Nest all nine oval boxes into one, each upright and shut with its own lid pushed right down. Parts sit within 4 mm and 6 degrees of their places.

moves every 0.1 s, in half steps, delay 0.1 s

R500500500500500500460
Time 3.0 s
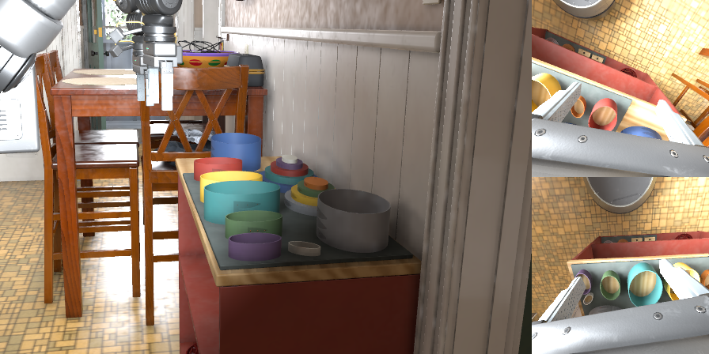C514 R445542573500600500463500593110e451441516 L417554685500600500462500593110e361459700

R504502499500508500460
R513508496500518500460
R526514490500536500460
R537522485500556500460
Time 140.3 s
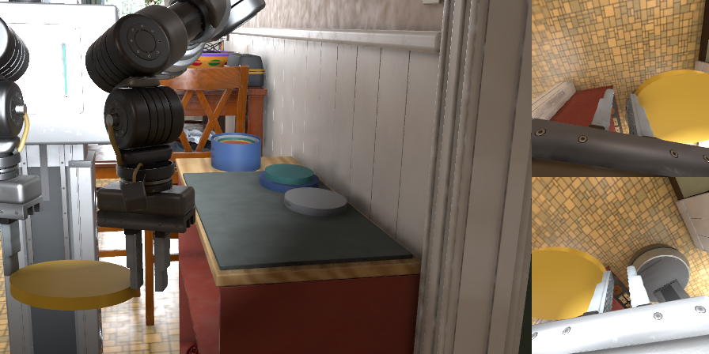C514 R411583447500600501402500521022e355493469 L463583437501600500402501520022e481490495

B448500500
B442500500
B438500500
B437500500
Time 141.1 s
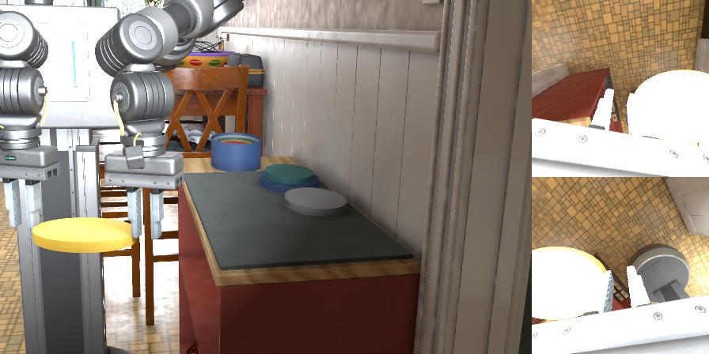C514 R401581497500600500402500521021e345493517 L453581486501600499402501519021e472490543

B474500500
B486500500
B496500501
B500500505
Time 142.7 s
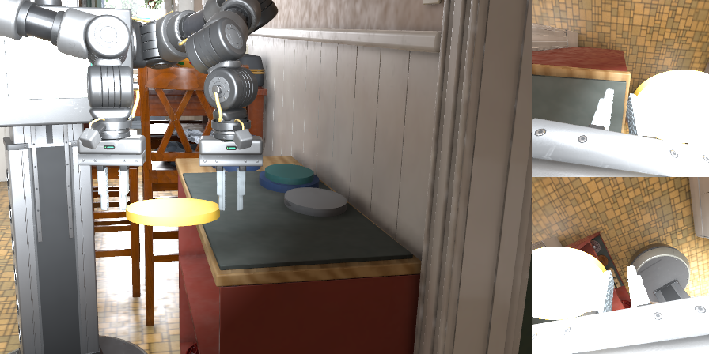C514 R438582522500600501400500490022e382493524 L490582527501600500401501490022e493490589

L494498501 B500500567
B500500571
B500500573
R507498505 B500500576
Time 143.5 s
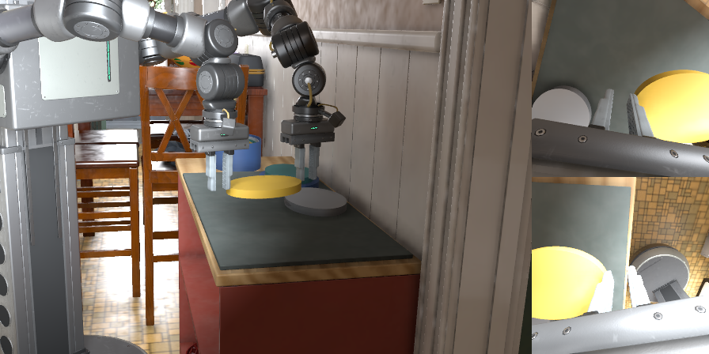C514 R482582565499600500415500448022e432493543 L527582592501600500415501447022e502490650

L492500497498500502500 B500500585
B500500585
B500500586
L495498495 B500500586
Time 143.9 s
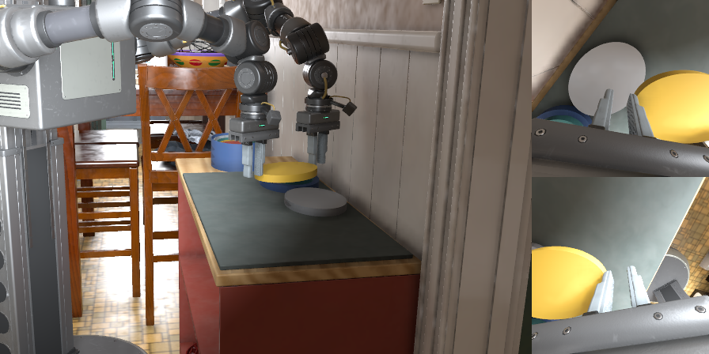C514 R496582593499600500428500430022e449493557 L533582629501600500429501429022e498490677

B500500585
B500500585
B500500584
B500500582
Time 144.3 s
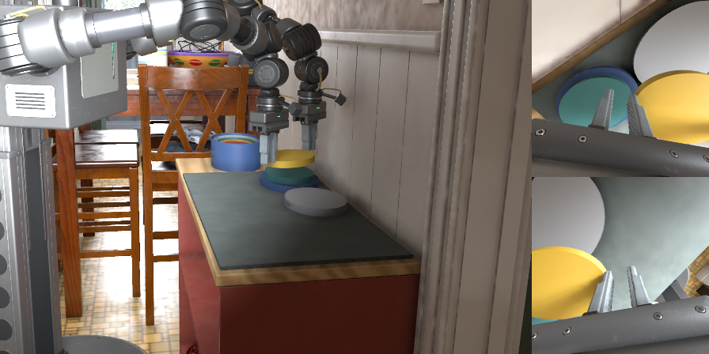C514 R503582632499600500452500412022e471493588 L529582678501600500453501412022e479490717

B500500581
B500500579
B500500576
B500500574
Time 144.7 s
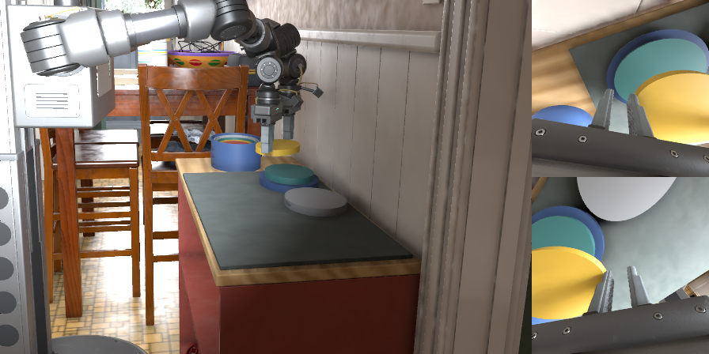C514 R502582662499600500472500404022e478493608 L516582712501600500473501404022e463490736

B500500572
L499498492 B500500568
B500500564
B500500560
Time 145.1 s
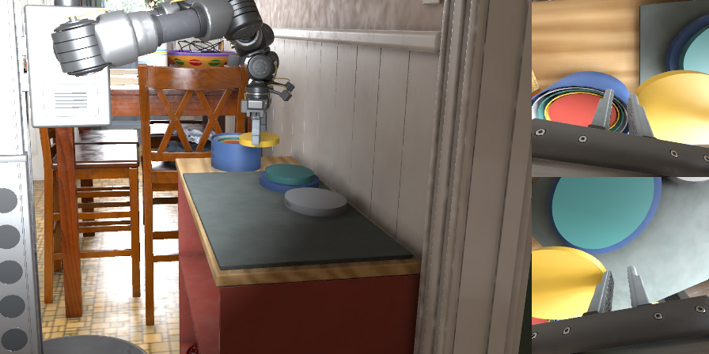C514 R492582694499600500496500400022e482493639 L494582746501600501497501400022e434490758

B500500557
R499498504 L501498490 B500500553
B500500548
B500500543
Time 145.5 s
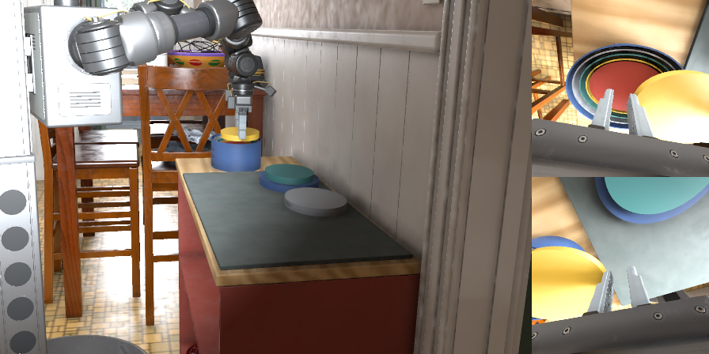C514 R481582714499600500512500401022e481493658 L475582766501600501514501401022e414490768

R499496504 B500500539
B500500534
L503498492 B500500528
B500500523
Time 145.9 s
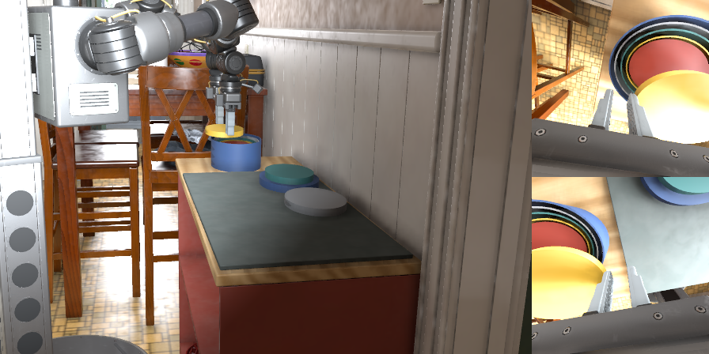C514 R472582726500600499524500403022e479493669 L459582778501600501525501403022e400490772

R499498504 L505498491 B500500518
B500500513
R499498504 B500500507
hold
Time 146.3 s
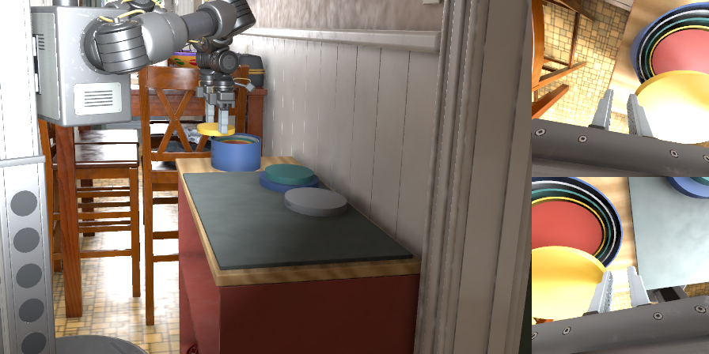C514 R468582732500600499528500404022e477493674 L453582782501600501530501404022e394490773

hold
hold
hold
R511506506504502501500 L519506495498504500500
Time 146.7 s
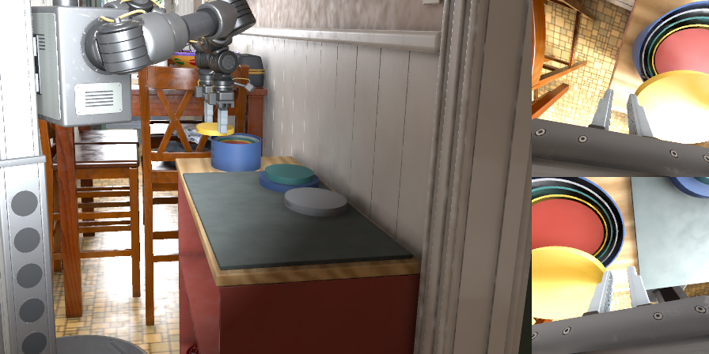C514 R468582732500600500529500404022e477493674 L453582782501600501530501405022e394490773

R527512506502504500500 L539512496
R552510506502506500500 L567512498498506502500
R568504508502508500500 L585508500498508502500
R566498508502508498500 L581502500498510500500e587554418
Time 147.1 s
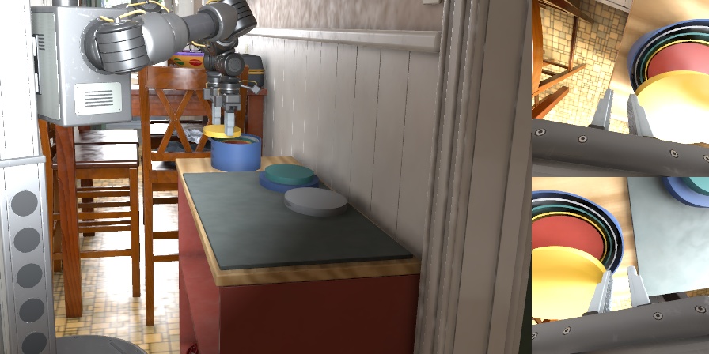C514 R477584732500600500525500403022e479495673 L464584783499600500526501404022e407495763

R550498505502506498500 L561500495e568552423
R523500505 L533504495498504500500e541532453
R505504507 L513506496e517514478
R497506508 L503506494e505508497
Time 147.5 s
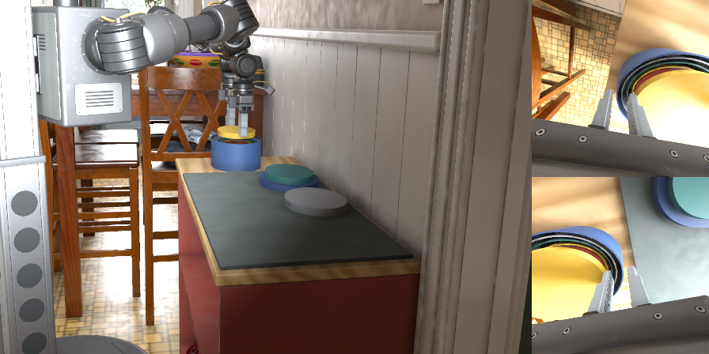C514 R484584732500600499522499402022e479496673 L472584783499600500523501403022e416502753

R497506506 L501506494
L503504492
R499500504
hold
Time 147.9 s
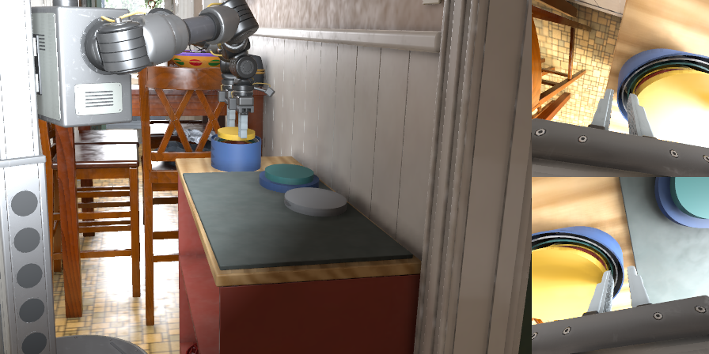C514 R484585732501600499522499402022e479497673 L472585783499600501523501403022e417503753

hold
hold
R497508506 L501512494
R497520508 L499522494498500500500
R497528508 L499532494
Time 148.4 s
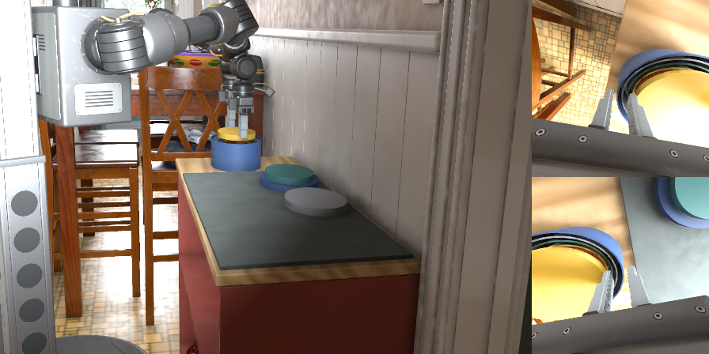C514 R484586732501600499522499402022e479497673 L472586783499600501523501403022e417504753

R497530508502498500500 L501532494
R497528506 L503530494
R497522506 L501522492
L501512492
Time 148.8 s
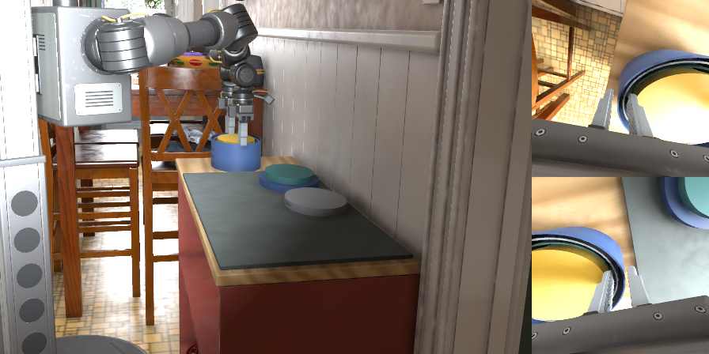C514 R484592732501600499523499403022e479502675 L472593784499600501523501403022e417509753

R497506506
hold
hold
hold
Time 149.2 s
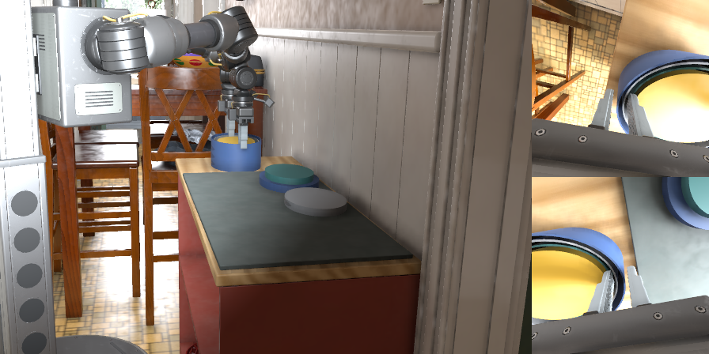C514 R484594732501600499522499403022e479503675 L472594784499600501523501403022e417509753

hold
R498498500 L500500498
R499498496 L500500502
R501498496 L500500502
L499500504
R500498498
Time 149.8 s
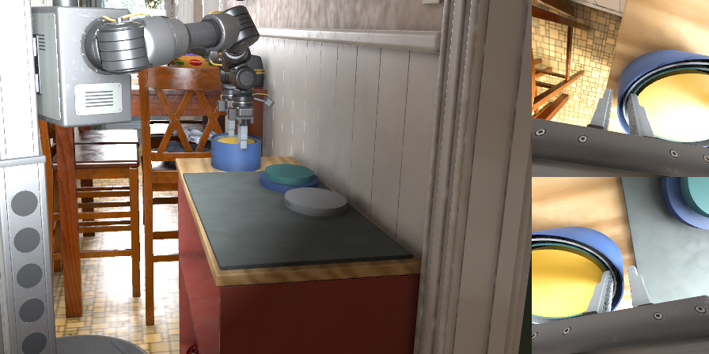C514 R484593732501600500523500403023e480502674 L472594784499600500523500403023e417509753

R501500496 L500500500
hold
hold
R500500498
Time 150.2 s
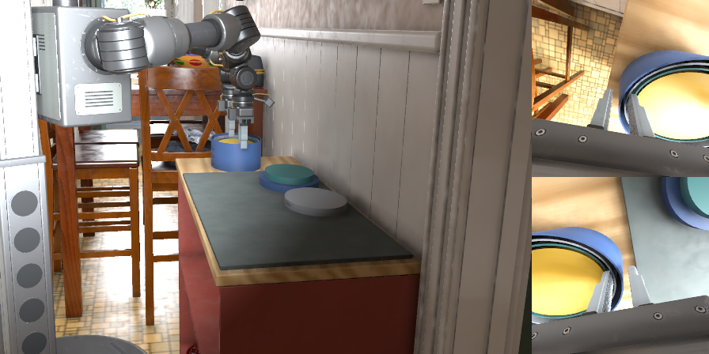C514 R484593732501600501523500403024e481502673 L472594784499600500523500403023e417510753

R500500498500500500527 L500500500500500500528
hold
hold
hold
hold
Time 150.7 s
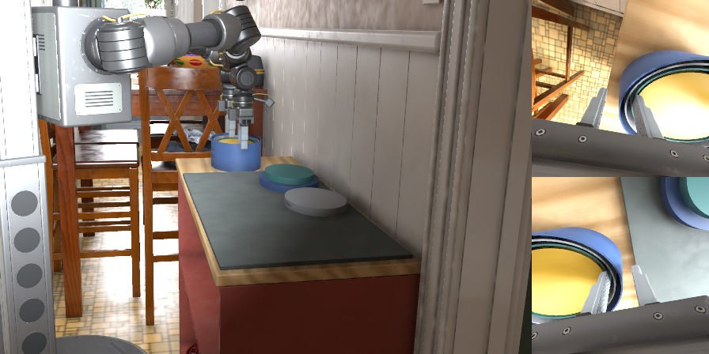C514 R484593731501600501523500403048e481502673 L472594784499600500523500403051e417510753

hold
R500502502 L498500500
R500506502 L498502500
R498508500 L500506500
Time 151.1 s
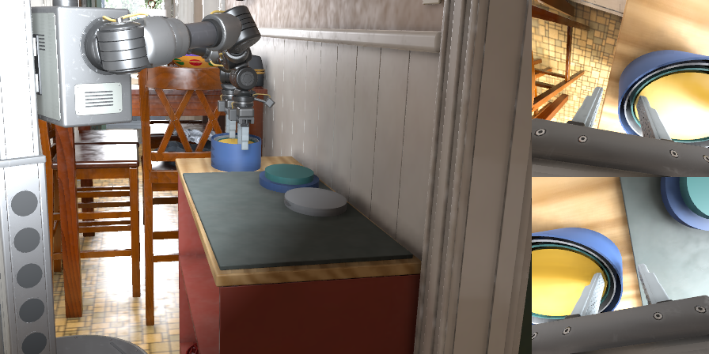C514 R484594732500600500523500403051e481503673 L471594784499600500523500403051e417510753

R498508500 L500508500
hold
R500504500
hold
hold
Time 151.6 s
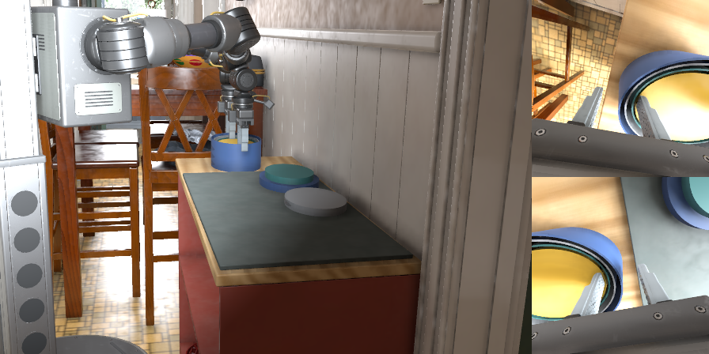C514 R484595731500600501523501403051e481503673 L472595784500600500523500403051e417510753

R500488500
R502470498 L500500500
R509448491500498500500 L500486500
R521440481500494502464 L500466498
R540456461500488500500 L506444485500496500500
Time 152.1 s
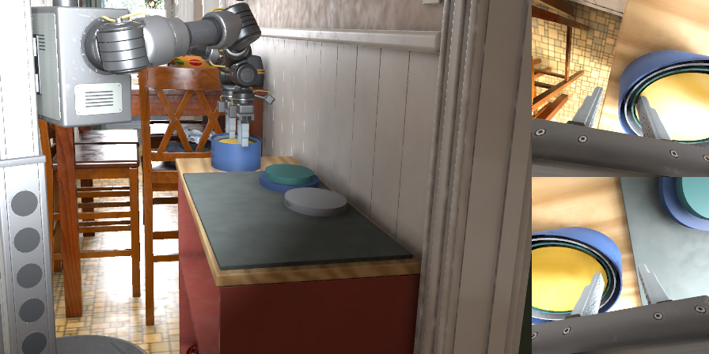C514 R485588731500600501524501403051e483497670 L472593784499600500523500403051e417508753

R557482444498484500500 L513438468500490500464
R571500432498480500500 L525458443500482500500
R579504431500478502500e552484437 L534486420502478500500
R579506431500478502500 L540504405500474500500
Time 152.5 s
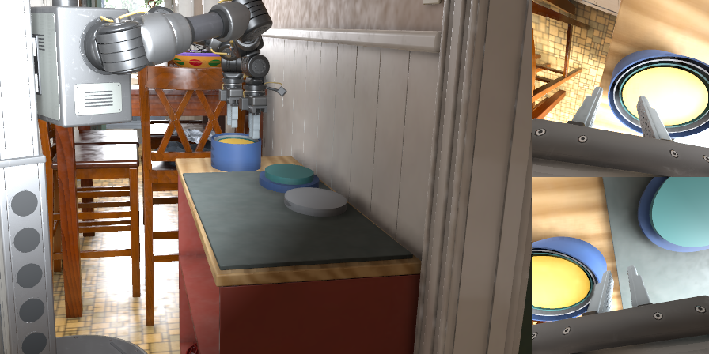C514 R497584719500600500535500406015e493493659 L475584776500600500532500405042e418502749

R572504434500478500500 L538508405500472500500
R554504447500482500500 L530508421500476500500
R535502465500488500500 L520504446500484500500
R517500482 L510502475500492498500
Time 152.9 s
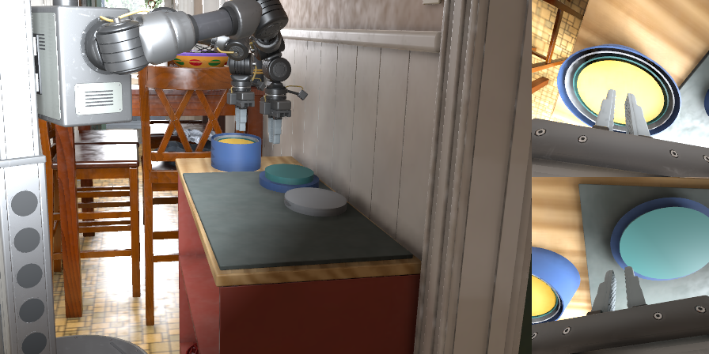C514 R509585708500600500547500412015e498492651 L482585760500600500546501411015e422503743

hold
L498500500
R500500500 L500498500
hold
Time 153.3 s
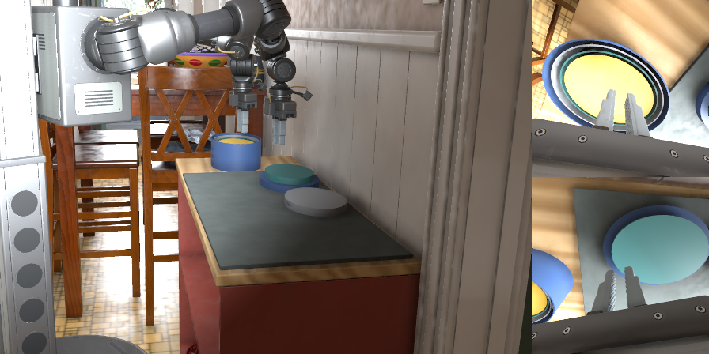C514 R511585706500600500549500413015e500492649 L483585757500600501550500413015e423503742

hold
L500500500 B500500496
B500500483
B500500465
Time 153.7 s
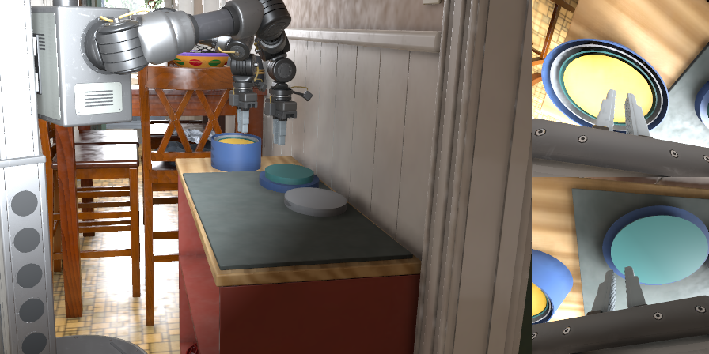C514 R512585705500600500548500412015e500492647 L484585756501600500549500413015e425503740

R503500494 L503500494 B500500449
B500500440
R501500494 L503498494 B500500436
B500500440
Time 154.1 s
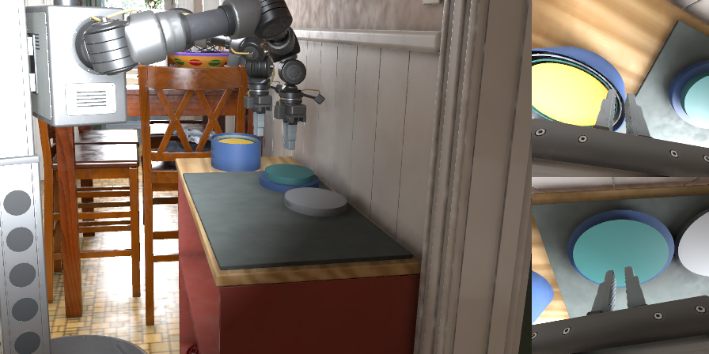C514 R521585680500600500534500406015e499492623 L501585735500600500534500406015e442503728

B500500450
B500500464
R499500504 L497500504 B500500482
hold
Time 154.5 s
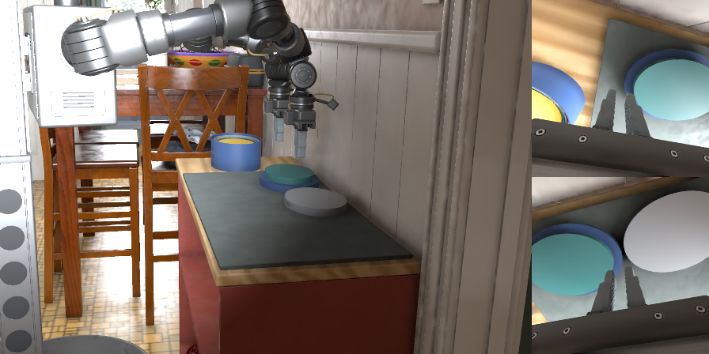C514 R525585659500600500521500402015e497492609 L512585716500600501522500402015e451503720

R499498506 L497500508
R499498504
L500500500
hold
